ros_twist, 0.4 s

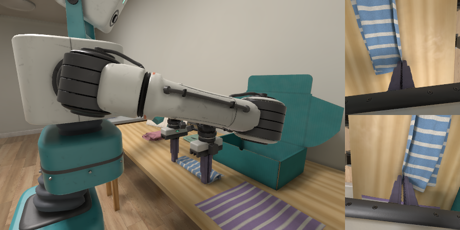R 451 -91 15, 1 0 -100, 100 3 1, 6. L 447 131 14, 0 0 -100, -100 -3 0, 2. Base. Camera 3 -558 405, 52 83 -20, 85 -53 0

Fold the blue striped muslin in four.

right_twist: {linear: {x: 0.002, y: -0.001, z: 0.016}, angular: {x: 0.00, y: 0.01, z: -0.01}}
right_gripper: {position: 0.006}
left_twist: {linear: {x: 0.003, y: -0.001, z: 0.016}, angular: {x: 0.02, y: 0.00, z: 0.00}}
left_gripper: {position: 0.004}
cmd_vel: {linear: {x: 0.000, y: 0.000}, angular: {z: 0.000}}
